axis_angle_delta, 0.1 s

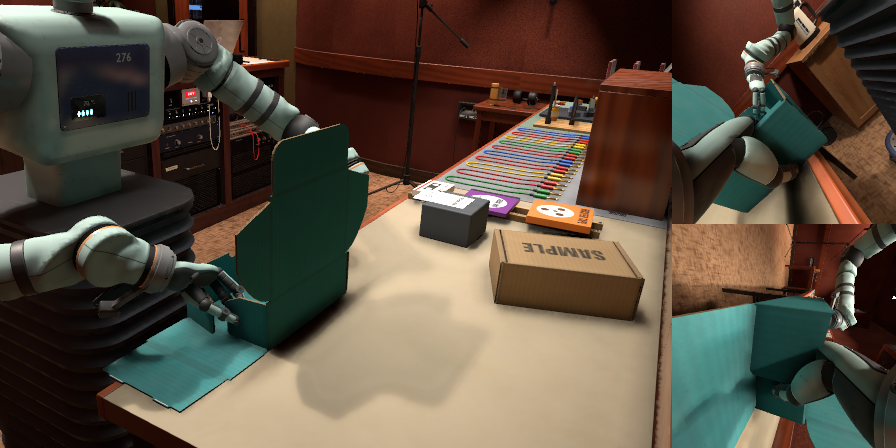R 455 -114 856, 75 12 -65, -9 99 8, 0, tips 10 34 104, 20 44 105, 3 44 106. L 423 99 838, -2 -21 -98, 0 98 -21, 11, tips 11 -29 104, 18 -52 105, 3 -53 104. Base. Camera 910 -662 1278, -44 82 -36, 87 49 4

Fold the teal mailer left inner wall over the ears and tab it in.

right position: 0.0 0.0 -0.6; rotation: -0.35 -0.93 0.15 0.7; thumb: 0.4 1.9 -0.8; index: -0.3 -1.0 -0.5; middle: 0.1 -0.8 -0.5
left position: -0.1 0.2 1.9; rotation: 0.99 -0.10 -0.14 7.3; gripper: 3.7; thumb: 0.1 1.5 0.1; index: 0.0 -1.6 0.0; middle: 0.0 -1.3 0.1
base: 0.0 0.0 0.0
